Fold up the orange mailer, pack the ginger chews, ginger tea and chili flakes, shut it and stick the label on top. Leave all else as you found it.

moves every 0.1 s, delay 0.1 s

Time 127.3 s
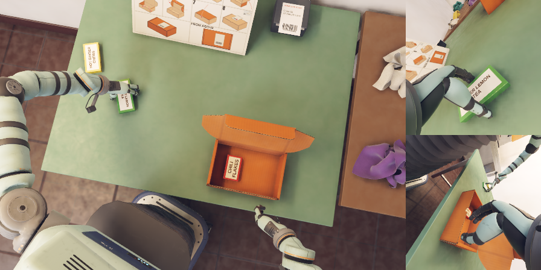C579 R549811244523589539413500550034t513516604i518562606m504563605e574715173 L427843345500600499403500476076t513505605i518417605m503417605e375739314

Lt500498500i500502500m500502500
Lt500496500i500505500m500505500
Lt500496500
Lt500496500i500504500m500505500
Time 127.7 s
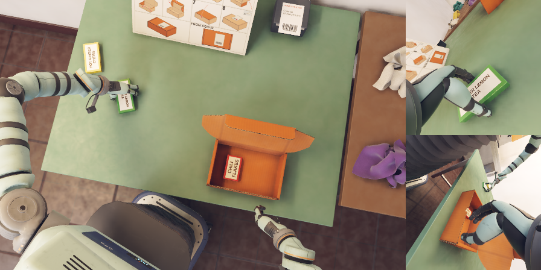C579 R549811244523589539413500550034t513516604i518562606m504563605e574715173 L427844345500600500403500475069t513502605i518420606m503420605e375740314

Lt500496500i500504500m500505500
Li500504500m500505500
Lt500497500i500504500m500505500
Lt500497500i500504500m500505500
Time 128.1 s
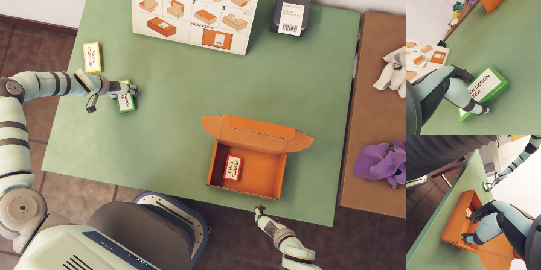C579 R549811244523589539413500550034t513516604i518562606m504563605e574715173 L427843345500600500403500475060t513498605i518425605m503426605e375740314

Lt500497500i500504500m500505500
Lt500501500i500504500m500500499
Li500505500m500499500
Lt500496500i500502500m500502500
Lt500484500i500507500m500506500
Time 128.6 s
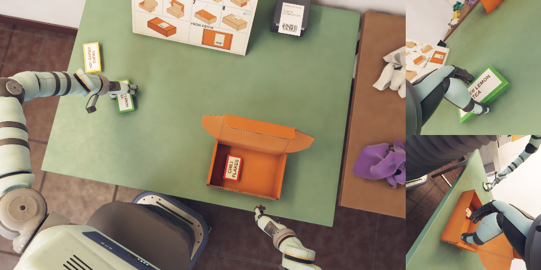C579 R549811244523589539413500550034t513516604i518562606m504563605e574715173 L427843345500600500403500475057t513498605i518430605m503428605e375740314

Lt501475498i499512499m500509499
Lt501474497i499515498m500509498
Lt501475497i499516498m500510498
hold
